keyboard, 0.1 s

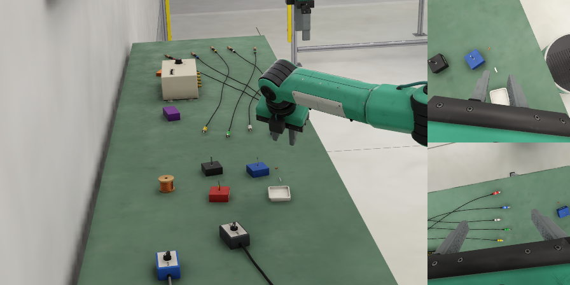R 224 442 1948, 0 100 0, 5 0 -100, 110. L 137 606 1565, 9 83 56, 90 17 -40, 31. Camera 735, -2 36 93, 100 5 0

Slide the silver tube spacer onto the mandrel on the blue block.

L> a1 f10 w7 i2 q4 l2
